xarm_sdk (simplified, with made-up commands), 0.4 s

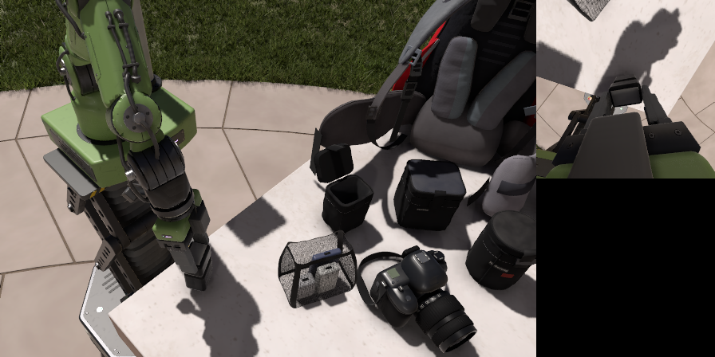R 425 -85 112, 15 9 -98, 50 -86 0, 55. Camera 804 -329 768, -45 52 -72, 73 68 4
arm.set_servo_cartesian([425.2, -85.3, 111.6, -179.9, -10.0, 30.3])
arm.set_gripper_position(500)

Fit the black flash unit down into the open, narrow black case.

arm.set_servo_cartesian([440.8, -38.5, 157.3, -179.9, -10.3, 23.8])
arm.set_gripper_position(412)
